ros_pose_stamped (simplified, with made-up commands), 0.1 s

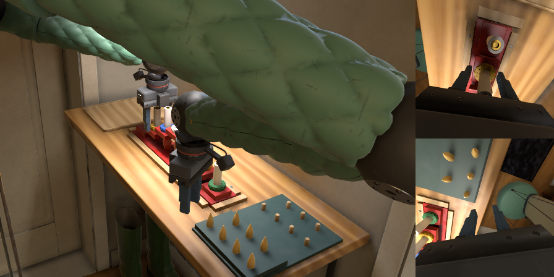R 453 -292 105, -1 0 -100, -97 -23 1, 35. L 727 72 68, 0 0 -100, 95 -30 0, 56. Base. Camera -169 -800 684, 71 53 -47, 62 -78 5
right_pose: {position: {x: 0.4529, y: -0.2917, z: 0.1055}, orientation: {x: 0.783, y: -0.622, z: -0.004, w: 0.001}}
right_gripper: {position: 0.0353}
left_pose: {position: {x: 0.7268, y: 0.0715, z: 0.0683}, orientation: {x: -0.807, y: -0.591, z: 0.000, w: 0.002}}
left_gripper: {position: 0.0561}
base: {forward: 0.0000, left: 0.0000, turn_left: 0.000}

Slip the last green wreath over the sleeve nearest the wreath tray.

right_pose: {position: {x: 0.4529, y: -0.2915, z: 0.1056}, orientation: {x: 0.783, y: -0.622, z: -0.004, w: 0.001}}
left_pose: {position: {x: 0.7271, y: 0.0721, z: 0.0781}, orientation: {x: -0.805, y: -0.593, z: 0.001, w: 0.001}}
